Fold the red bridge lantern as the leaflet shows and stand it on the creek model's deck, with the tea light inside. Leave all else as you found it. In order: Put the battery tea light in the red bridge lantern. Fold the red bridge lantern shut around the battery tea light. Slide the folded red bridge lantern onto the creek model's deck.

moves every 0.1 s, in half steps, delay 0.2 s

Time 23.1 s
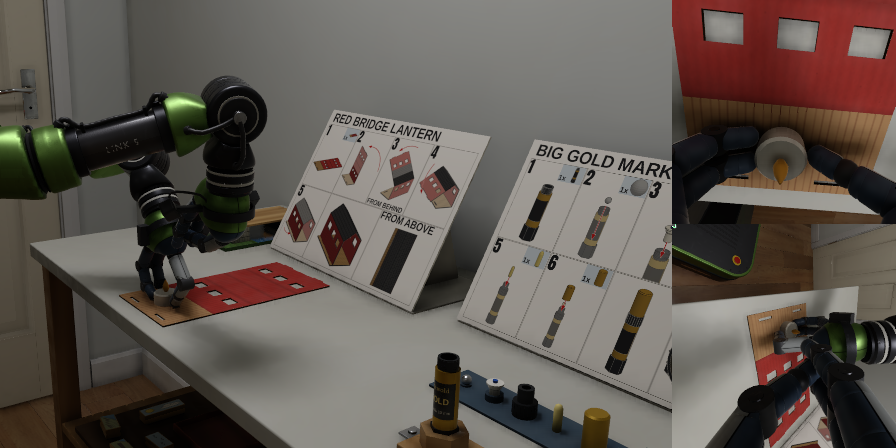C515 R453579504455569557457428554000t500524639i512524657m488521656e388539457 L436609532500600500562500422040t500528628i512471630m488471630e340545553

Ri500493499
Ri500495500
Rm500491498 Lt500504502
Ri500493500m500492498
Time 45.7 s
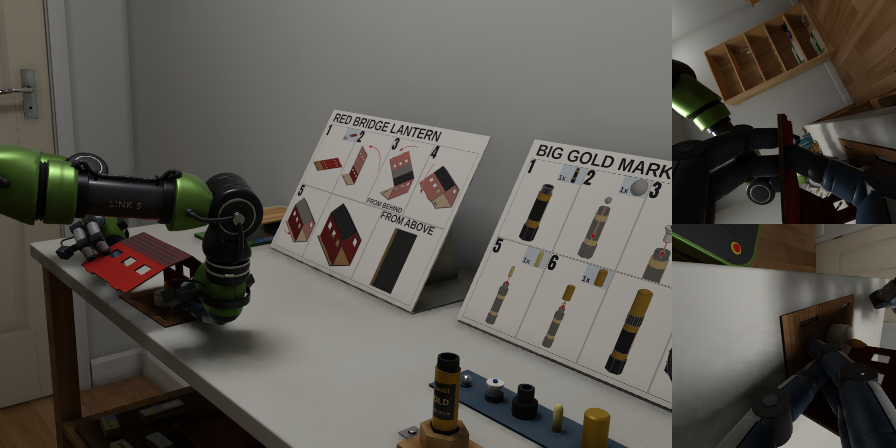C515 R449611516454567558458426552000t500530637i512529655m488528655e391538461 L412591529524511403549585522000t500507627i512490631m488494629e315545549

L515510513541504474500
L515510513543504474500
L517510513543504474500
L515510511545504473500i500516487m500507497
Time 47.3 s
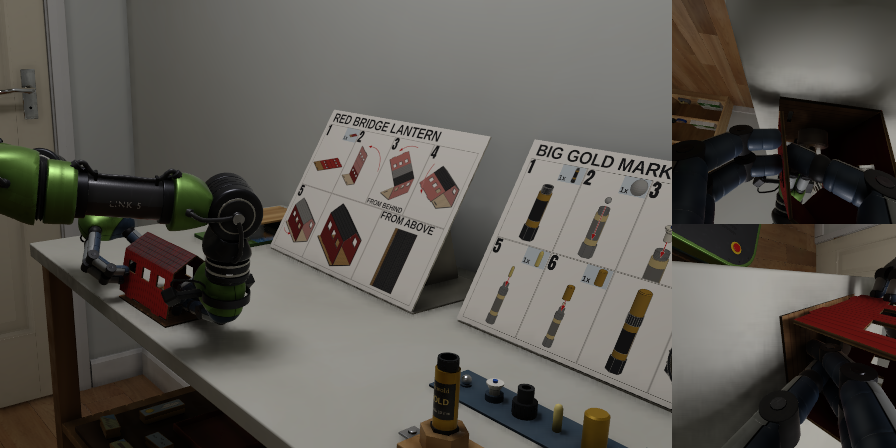C515 R449611516454567559458426552000t500531638i512529655m488528655e391538461 L420601536545566440577505563000t500507628i512490630m488493630e299541551

Rt500505495m500469493
Rt500504496
Rt500505496
Lm500508498
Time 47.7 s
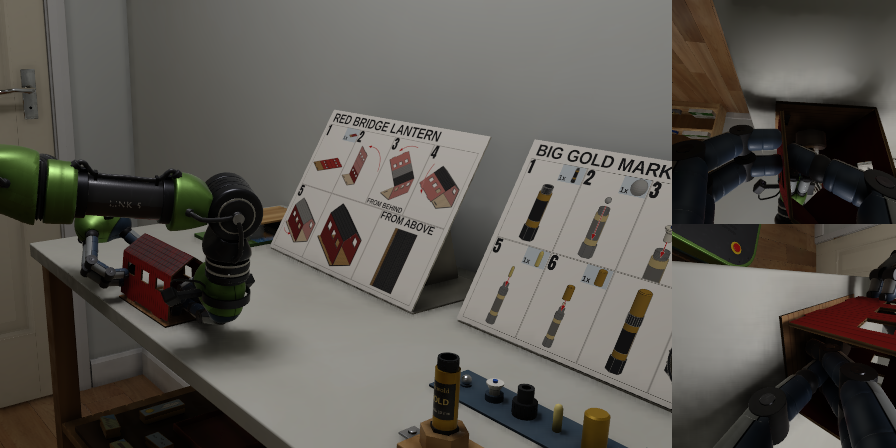C515 R449610516454567558458426552000t500529637i512528655m488528655e391538461 L420602536549568445577497564000t500508628i512490630m488493630e297541553

L504500504
L506500506
L510500507
Rm500469492 L511502509
L510502507
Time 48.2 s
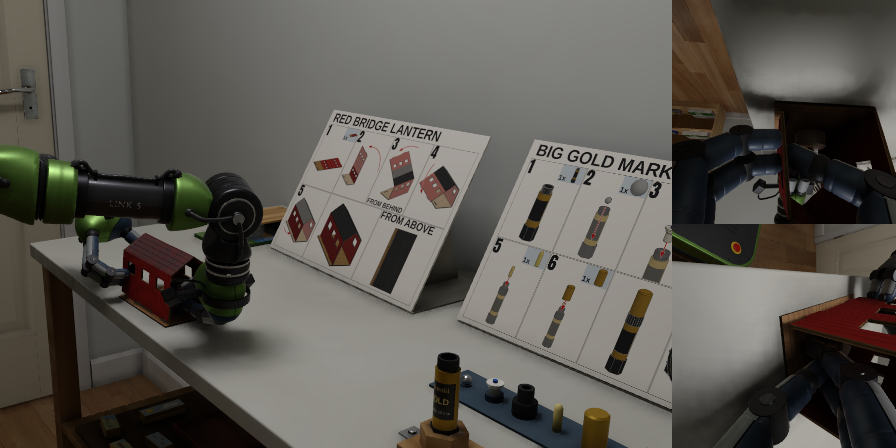C515 R450610516454567559458426552000t500529637i512528655m488528655e391538461 L420602537549568445577496564000t500507627i512490630m488493631e297541553

L506504506
hold
hold
hold
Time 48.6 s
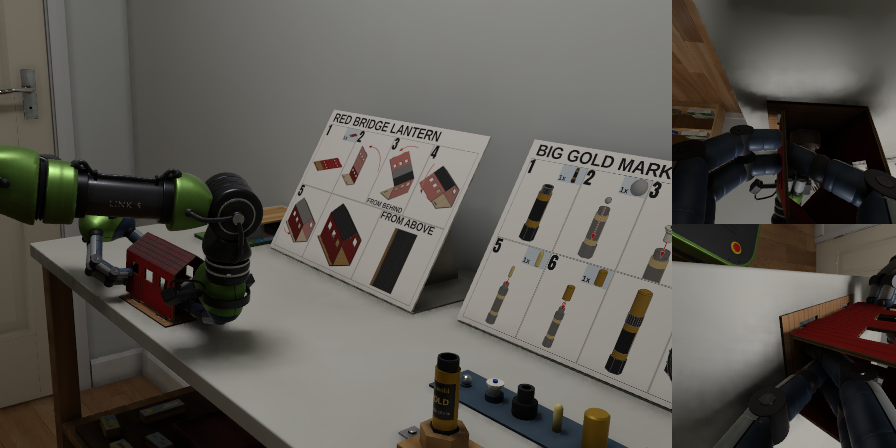C515 R449610516454567559458426552000t500529637i512528655m488528655e391538461 L422602537549568445577496564000t500507627i512491629m488493631e298541552

L500502500
L498502498
Ri500471493 L498504496
hold
hold
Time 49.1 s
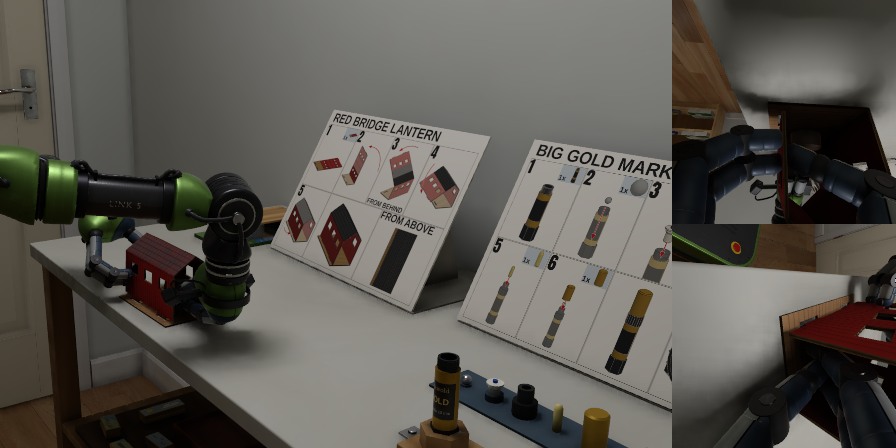C515 R449610516454567559458426552000t500529637i512528655m488528655e391538461 L421602537549568445577496564000t500507627i512491629m488493631e298541552

hold
Li500514490m500509496
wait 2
L504502502
L504502504
L504504504
L504508504
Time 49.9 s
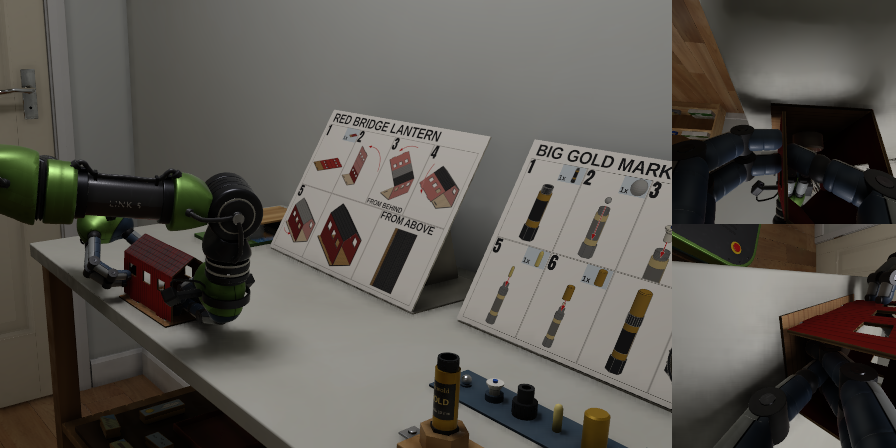C515 R449610516454567559458426552000t500529637i512528655m488528655e391538461 L421602537549568445577496564000t500507627i512491629m488493631e298541553

Rt500505497 L504512502
L502512502
L502512502
Rt500506495 L502512502502500500500
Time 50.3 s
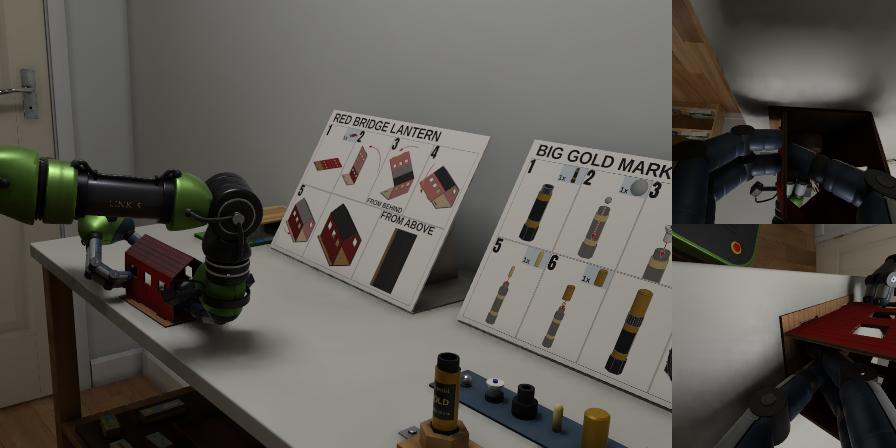C515 R449610516454567559458426552000t500530637i512528655m488528655e391538461 L421603537549568445577496564000t500507627i512491629m488493631e298541552

Rt500504496
Rt500505495 L502510502
Rt500504497
hold
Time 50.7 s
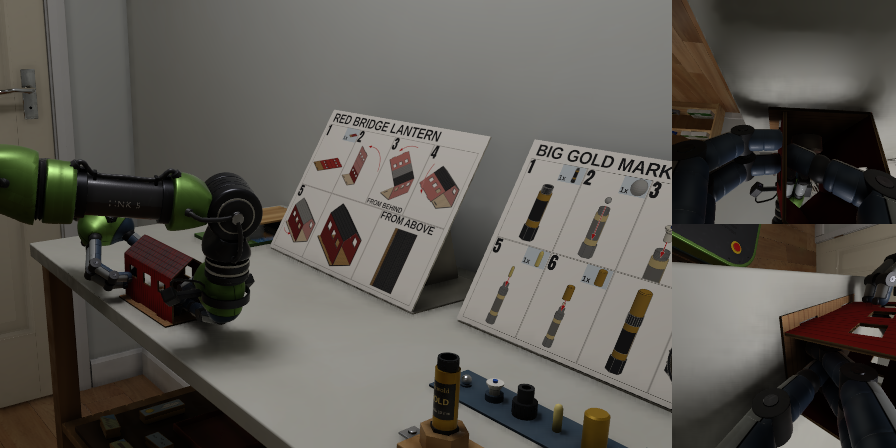C515 R449610516454567559458426552000t500530637i512528655m488528655e391538461 L421603537549568445577496564000t500507627i512491629m488493631e299541552

Li500513491m500510495
hold
R492516498t500506494i500471494
R494494498
R500480492t500504496 L502508502
R511474479
